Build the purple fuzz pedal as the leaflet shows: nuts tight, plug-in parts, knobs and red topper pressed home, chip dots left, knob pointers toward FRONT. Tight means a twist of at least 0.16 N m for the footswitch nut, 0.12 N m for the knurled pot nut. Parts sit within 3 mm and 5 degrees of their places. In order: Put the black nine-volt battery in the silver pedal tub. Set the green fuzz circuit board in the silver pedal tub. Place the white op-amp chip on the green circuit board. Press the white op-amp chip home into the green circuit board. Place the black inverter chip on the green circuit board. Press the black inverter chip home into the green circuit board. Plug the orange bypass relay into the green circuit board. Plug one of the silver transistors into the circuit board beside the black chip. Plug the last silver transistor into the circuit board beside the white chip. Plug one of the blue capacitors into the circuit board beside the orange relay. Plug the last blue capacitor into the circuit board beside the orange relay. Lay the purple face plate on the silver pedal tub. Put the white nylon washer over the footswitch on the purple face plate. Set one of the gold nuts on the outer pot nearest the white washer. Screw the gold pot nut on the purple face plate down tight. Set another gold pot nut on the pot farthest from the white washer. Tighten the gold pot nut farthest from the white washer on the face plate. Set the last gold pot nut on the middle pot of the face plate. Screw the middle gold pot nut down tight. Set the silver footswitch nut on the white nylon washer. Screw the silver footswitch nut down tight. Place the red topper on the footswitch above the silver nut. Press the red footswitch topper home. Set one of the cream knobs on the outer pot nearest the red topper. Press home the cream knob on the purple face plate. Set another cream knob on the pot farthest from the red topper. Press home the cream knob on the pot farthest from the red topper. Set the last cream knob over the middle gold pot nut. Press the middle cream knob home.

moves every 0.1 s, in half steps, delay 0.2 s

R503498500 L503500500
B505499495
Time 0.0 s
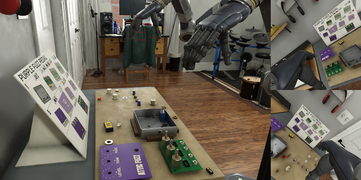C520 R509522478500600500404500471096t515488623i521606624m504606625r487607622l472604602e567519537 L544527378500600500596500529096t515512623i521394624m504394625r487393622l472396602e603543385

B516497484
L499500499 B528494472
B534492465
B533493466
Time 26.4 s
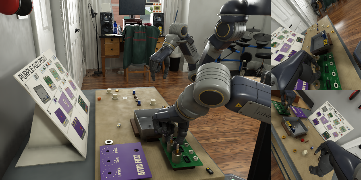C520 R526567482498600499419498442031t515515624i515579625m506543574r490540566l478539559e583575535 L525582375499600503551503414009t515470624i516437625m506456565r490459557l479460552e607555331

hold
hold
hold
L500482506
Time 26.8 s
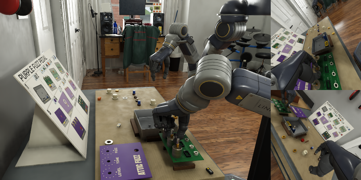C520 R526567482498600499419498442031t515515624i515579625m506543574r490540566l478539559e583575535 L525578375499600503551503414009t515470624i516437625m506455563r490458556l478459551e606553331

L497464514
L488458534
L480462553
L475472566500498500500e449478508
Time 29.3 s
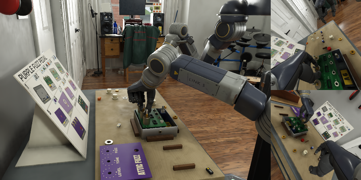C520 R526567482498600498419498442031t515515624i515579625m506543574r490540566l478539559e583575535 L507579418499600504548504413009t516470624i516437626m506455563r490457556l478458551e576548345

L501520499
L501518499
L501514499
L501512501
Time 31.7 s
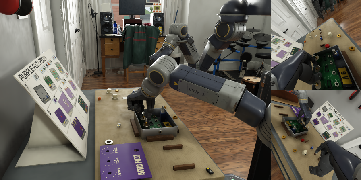C520 R526567482498600498419498442031t515515624i515579625m506543574r490540566l478539559e583575535 L507586418499600504548504413015t515474624i516431625m506457573r490460563l479461558e578552346

L501458499
L503462500
L503472500
L503488500
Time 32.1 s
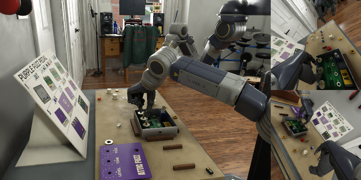C520 R526567482498600498419498442031t515515624i515579625m506543574r490540566l478539559e583575535 L507579418499600504548504413016t515474624i516431625m507457574r490460565l478461560e576548345

hold
hold
R488498479500494500500t500508500i500492500 L507478493500496500500
R472498454500488500500t500502500i500498500 L517456480500490500500
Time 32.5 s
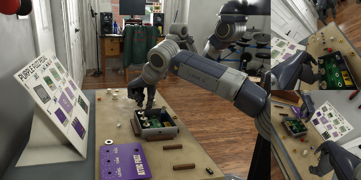C520 R526567482498600498419498442031t515515624i515579625m506543574r490540566l478539559e583575535 L507575418499600504548504413016t515474624i516431625m507457574r490460566l478461560e575547345

R458500434500480500500t500508499i501493499m500500499r500500499l501500499 L537454458500478500500e534488461
R447500420500474500500t500504500i500495500m500500501r499500500l501500500 L559466437500468500500e563500447
R444498412500474500500i500496500r500500501 L569480424500462500500e583512447
R444498412499474499500t500503500i500497500r500500501 L572492422499458499500e590518454
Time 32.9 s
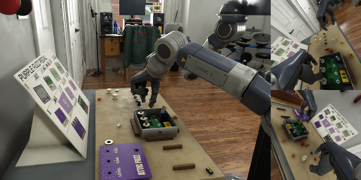C520 R520568474499600498424498435024t515520624i515574625m506543574r490540566l479539559e575571534 L511568413499600504556504417016t515474624i516431625m507457574r490460566l478461560e579545340

R443498413499472499500t500501500i500499500m500501500 L573498423499458499500e594520464
R442498414499472501500t500507499i500493499m500501498r500500498l500500499 L572500424499460499500e596522473
R443500413499474501500t500502500i500498500m500501500r500500499l500500501 L570500423499460499500e599520481
R443504413497474500500t500504499i500497499l500499500 L569500424499460499500
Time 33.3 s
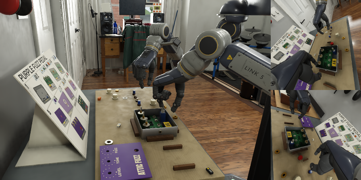C520 R508567454501600499439500420018t515524624i516570625m506543574r490540566l479539559e557562528 L526566396497600503579504438016t515474624i516431625m507457574r490460566l478461560e599548330

R443510416497474500500t500509498i501491498m500500498r500501498l500500498 L562500434499464499500
R444520417499474501500t500502500i500499500m500499500r500500501l501500500 L553500445499470499500
R447536423500476500500t500505499i500495499m500500498r500500499l500501499 L537506461499478499500
R453552432500478500500t500494502i499506502m500500502r500500502l500500501 L522510476499488499500
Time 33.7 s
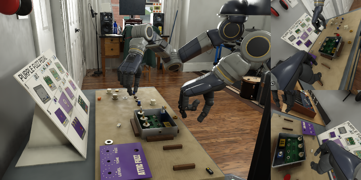C520 R495569435502600498457499410009t516530623i516564624m506544573r490540565l479539559e544554515 L541566380496600502593504464016t515474624i516431625m507457574r490460566l478461560e621554328

R467562454499486501500r500500501l500500501 L510508490500494497500
R482564479499492501500
R494554494e507514493
R500536500e507510501
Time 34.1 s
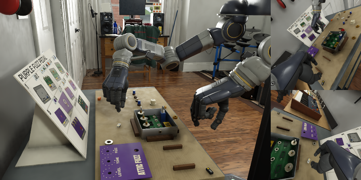C520 R485579420503600499471500404011t515529624i515566625m506544574r490540566l479539559e538550501 L546568374497600501597503475016t515474624i516431625m507457574r490460566l478461560e630556330

R501518504
R501506504
hold
hold
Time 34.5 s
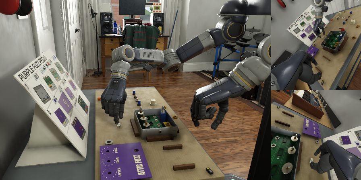C520 R485588419503600499473500404014t515527625i515567626m506544574r490540566l479539560e540552500 L546567374497600501597503475016t515474624i516431625m507457574r490460566l478461560e630556330

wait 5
R503502503499498501500
R503508503499496501500
R503514503
R501518501
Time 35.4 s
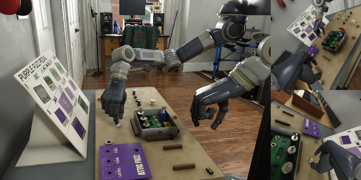C520 R484588419502600499473499404014t515527625i515567626m506544574r490540566l479539560e540552500 L546568374497600501597503475016t515474624i516431625m507457574r490460566l478461560e630556330

R501518501
R501514501
R501508501
R501504501
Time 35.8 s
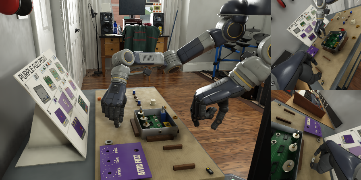C520 R484592419502600498474499403014t515527625i515567626m506544574r490540566l479539560e541554500 L546568374497600501597503475016t515474624i516431625m507457574r490460566l478461560e629556330

R501502501
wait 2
Rt499507500i500494500
hold
Rt499508499i500493499
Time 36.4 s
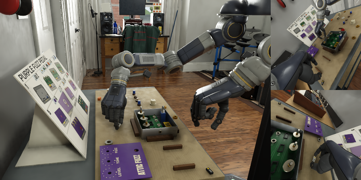C520 R484593419502600498474499403014t515527625i515567626m506544574r490540566l479539560e541554500 L546568374497600501597503475016t515474624i516431625m507457574r490460566l478461560e630556330

Rt500509499i501493500
Rt500506498i500497499
Rt500511497i501493498m500500498r500500499l500500499
Rt501515495i502490496m500500497r500500497l501500497
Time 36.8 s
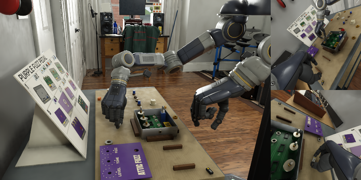C520 R485593419502600499474499403008t515529626i515561626m506544574r490540566l479539560e541554500 L546567374497600501597503475016t515474624i516431625m507457574r490460566l478461560e629556330

Rt501514496m500500497
Rm500500497r500500497l501501497
Ri501489497m500500497r500500497
R501498501m500500497r500500497l500500498
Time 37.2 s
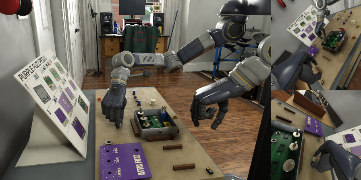C520 R484593419502600499474499403007t515531625i516561626m506544572r490540564l479539557e541554500 L546568374497600501597503475016t515474624i516431625m507457574r490460566l478461560e629556330

R501494501m500500497r500500497l500500498
R501486501
R501478501m500500497r500501497l500501498
R503474503
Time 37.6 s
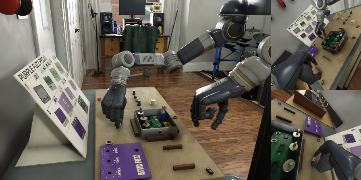C520 R484593419502600499474499403006t515531625i515561626m507544568r490540560l479540554e541554500 L546568374498600501597503475016t515474624i516431625m507457574r490460566l478461560e629556330

R503476503m500500497l500501498
R501482501m500500497r499501499
hold
hold
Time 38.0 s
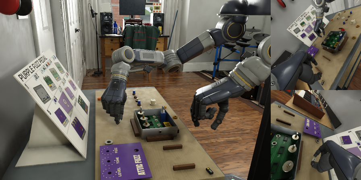C520 R484588419502600498474499403006t515531625i515561626m507544565r490541557l478541552e540553500 L546567374497600501597503475016t515474624i516431625m507457574r490460566l478461560e630556330

Rm500501499r500501499l500501499
hold
R503488503
R506466503500498500500
R520446509501492499500
